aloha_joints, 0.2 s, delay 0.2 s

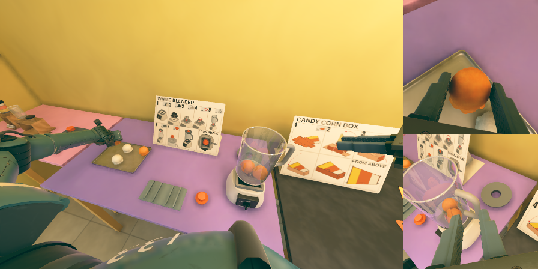R joints 26 89 -14 124 -69 49 -20, 436 -261 378, 53 61 -59, 76 -65 1, 21. L joints 65 65 -98 57 -131 29 69, 540 665 78, 51 47 -72, 66 -75 -1, 49. Torso joints 471. Base. Head 15 40. Camera 111 22 608, 74 20 -64, 26 -97 0
[1.140, 1.138, -1.715, 0.988, -2.281, 0.501, 1.203, 0.44, 0.461, 1.550, -0.251, 2.158, -1.196, 0.851, -0.342, 0.19, 0.471, 0.000, 0.000, 0.000, 0.262, 0.698]

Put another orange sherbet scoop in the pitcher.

[1.381, 1.153, -1.650, 1.171, -1.875, 1.019, 0.869, 0.43, 0.461, 1.550, -0.251, 2.158, -1.197, 0.851, -0.342, 0.19, 0.471, 0.000, 0.000, 0.000, 0.261, 0.698]
